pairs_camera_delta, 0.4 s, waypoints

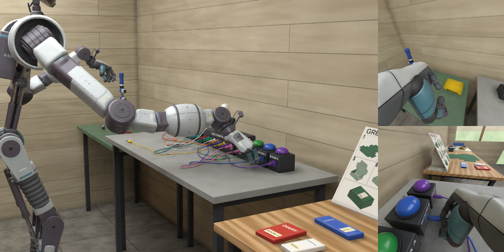R 287 165 2105, 41 82 39, 36 25 -90, 0, tips 19 49 131, 28 65 134, 9 54 88. L -490 -276 3009, 44 90 -2, -38 16 -91, 10, tips 24 -37 133, 26 -80 135, 9 -54 93. Base. Camera 553, -1 -98 -17

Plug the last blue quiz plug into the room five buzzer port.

R: position x=+13 y=-2 z=+9 rotation rx=+0.1 ry=-0.3 rz=-0.1 thumb thumb_x=+9 thumb_y=+23 thumb_z=-13 index index_x=+5 index_y=-23 index_z=-16 middle middle_x=+0 middle_y=+0 middle_z=-7 | L: position x=+2 y=+1 z=+1 rotation rx=-0.1 ry=+0.0 rz=+0.1 grip=-1 thumb thumb_x=+0 thumb_y=+1 thumb_z=+0 index index_x=+0 index_y=-1 index_z=+0 middle middle_x=-1 middle_y=-1 middle_z=+0 | base forward=+0 left=+0 turn_left=+0.1
